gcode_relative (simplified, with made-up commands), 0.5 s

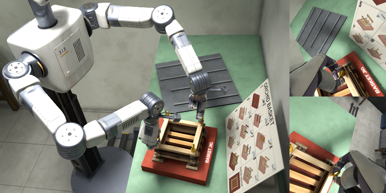R 521 -50 174, -10 46 -88, 4 -88 -47, 11, tips 11 32 124, 22 51 122, 7 65 127, -10 43 56, -22 42 51. L 634 132 176, 6 -46 -89, 26 -85 45, 9, tips 19 -33 124, 24 -62 126, 6 -51 121, -10 -43 56, -22 -42 51. Base. Camera 968 -679 1198, -43 57 -70, 86 49 -12

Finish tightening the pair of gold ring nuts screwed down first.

T1 G91 G1 X-3.5 Y0.9 Z-1.7 A-0.2 B-0.2 C-0.2 S0.0
T1 M100 (thumb) 2.2 5.6 -3.1
T1 M100 (index) -1.0 -3.5 -0.8
T1 M100 (middle) -0.6 -2.4 -1.8
T2 G91 G1 X1.3 Y0.0 Z-0.4 A0.2 B0.2 C0.6 S0.0
